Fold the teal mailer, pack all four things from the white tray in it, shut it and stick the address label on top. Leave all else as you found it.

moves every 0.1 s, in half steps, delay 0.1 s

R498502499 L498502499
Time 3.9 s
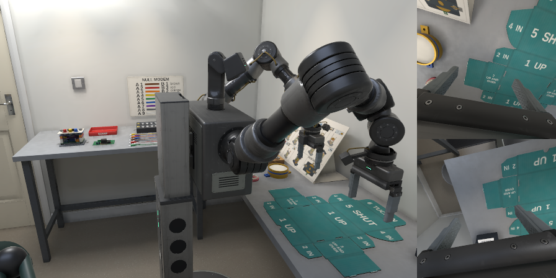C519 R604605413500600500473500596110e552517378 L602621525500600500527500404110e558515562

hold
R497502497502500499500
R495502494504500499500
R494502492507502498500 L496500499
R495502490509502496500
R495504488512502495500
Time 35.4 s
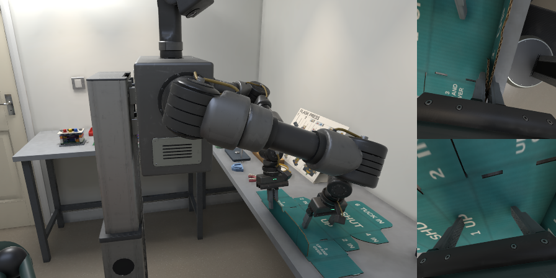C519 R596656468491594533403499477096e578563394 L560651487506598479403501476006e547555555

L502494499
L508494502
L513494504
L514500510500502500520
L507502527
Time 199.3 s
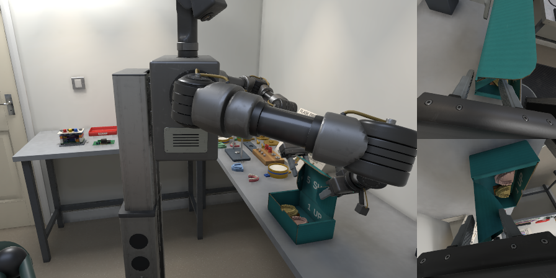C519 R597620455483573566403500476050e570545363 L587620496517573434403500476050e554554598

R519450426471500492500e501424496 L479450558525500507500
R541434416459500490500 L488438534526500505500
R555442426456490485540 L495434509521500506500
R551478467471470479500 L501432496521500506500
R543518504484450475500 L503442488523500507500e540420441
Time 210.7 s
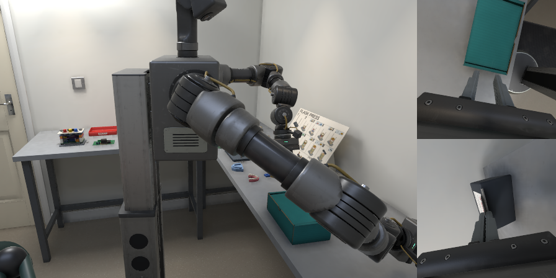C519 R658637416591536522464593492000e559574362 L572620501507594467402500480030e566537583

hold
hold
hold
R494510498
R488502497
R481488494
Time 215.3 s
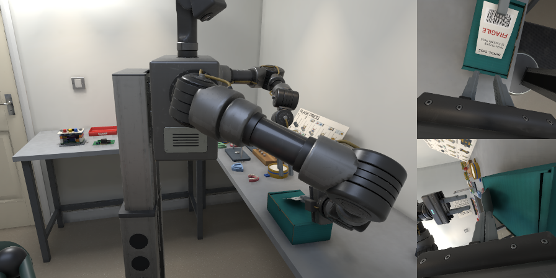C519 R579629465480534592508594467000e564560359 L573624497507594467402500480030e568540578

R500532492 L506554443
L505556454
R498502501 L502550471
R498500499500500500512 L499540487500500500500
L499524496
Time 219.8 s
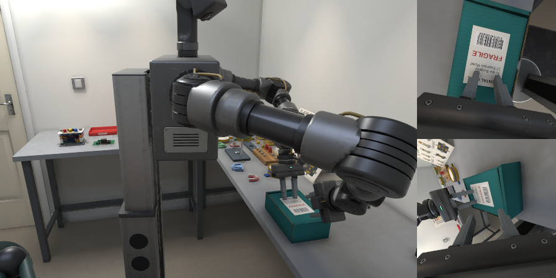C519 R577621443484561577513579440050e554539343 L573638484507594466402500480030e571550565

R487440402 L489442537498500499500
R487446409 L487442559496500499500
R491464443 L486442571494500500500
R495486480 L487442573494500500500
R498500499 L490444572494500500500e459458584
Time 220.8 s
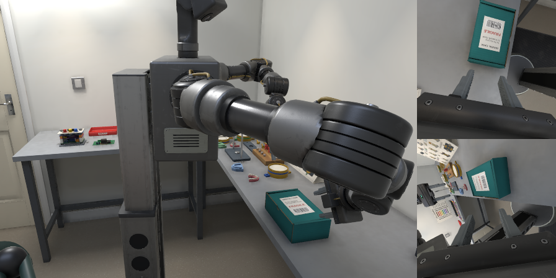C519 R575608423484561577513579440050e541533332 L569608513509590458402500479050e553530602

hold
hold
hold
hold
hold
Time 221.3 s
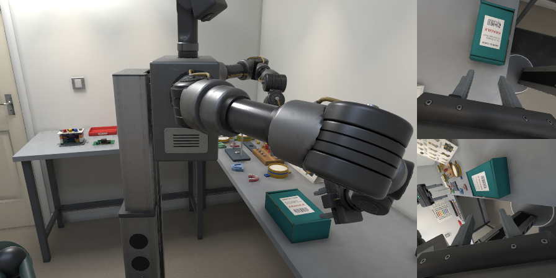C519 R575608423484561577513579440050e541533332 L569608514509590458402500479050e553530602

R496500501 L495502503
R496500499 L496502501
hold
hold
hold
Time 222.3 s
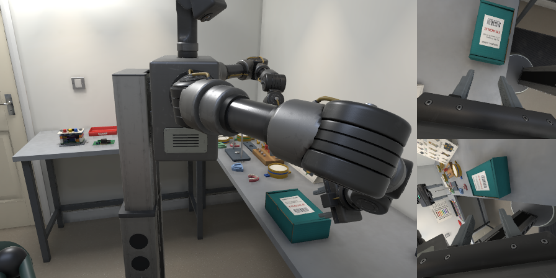C519 R575608423484561577513579440050e541532331 L569608514509590458402500479050e553530602

hold
hold
hold
hold
hold
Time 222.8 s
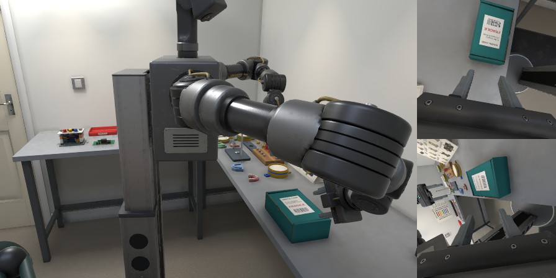C519 R575608423484561577513579440050e541532331 L568608514509590458402500479050e553530602

done
